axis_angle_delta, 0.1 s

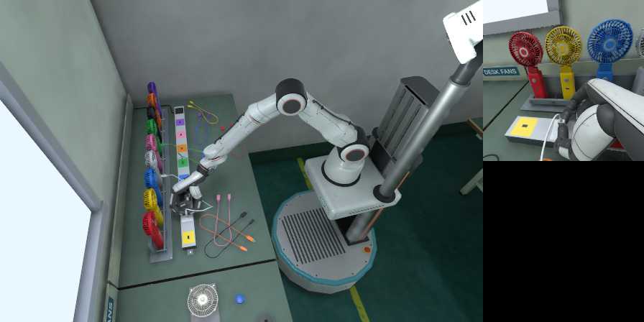R 765 9 40, 15 65 -75, 98 -18 4, 0, tips 24 53 154, 27 77 156, 9 64 89, -14 61 80, -31 59 72. Base. Camera 675 661 1137, -15 -62 -77, -97 24 -1

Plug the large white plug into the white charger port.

position: 0.0 0.1 -0.4; thumb: 0.2 2.1 -1.1; index: 0.3 -2.0 -1.2; middle: 0.0 0.0 0.1; ring: -0.1 0.1 0.0; little: 0.0 0.0 0.1
base: 0.0 0.0 0.0
